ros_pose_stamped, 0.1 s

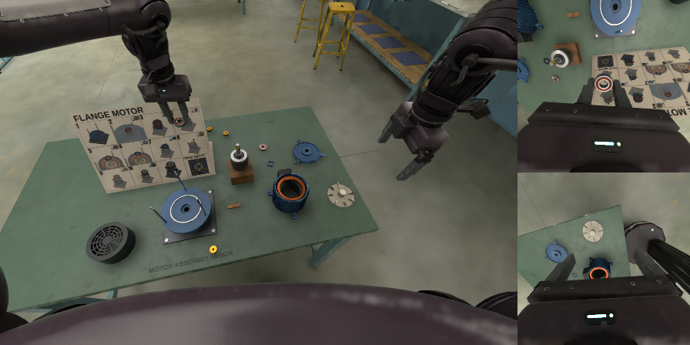R 435 -348 1085, 0 0 -100, -100 0 0, 110. L 592 214 1086, 1 0 -100, 0 100 0, 34. Base. Camera 121 -1 1480, 57 -2 -82, -3 -100 0
right_pose: {position: {x: 0.4351, y: -0.3484, z: 1.0846}, orientation: {x: 0.707, y: -0.707, z: 0.000, w: 0.002}}
right_gripper: {position: 0.1100}
left_pose: {position: {x: 0.5916, y: 0.2137, z: 1.0859}, orientation: {x: 0.000, y: 1.000, z: -0.002, w: 0.003}}
left_gripper: {position: 0.0339}
base: {forward: 0.0000, left: 0.0000, turn_left: 0.000}

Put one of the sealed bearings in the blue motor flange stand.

right_pose: {position: {x: 0.4385, y: -0.3492, z: 1.0831}, orientation: {x: 0.707, y: -0.707, z: -0.001, w: 0.002}}
left_pose: {position: {x: 0.5949, y: 0.2130, z: 1.0841}, orientation: {x: 0.000, y: 1.000, z: -0.001, w: 0.000}}
left_gripper: {position: 0.0289}
base: {forward: -0.0040, left: 0.0010, turn_left: 0.004}
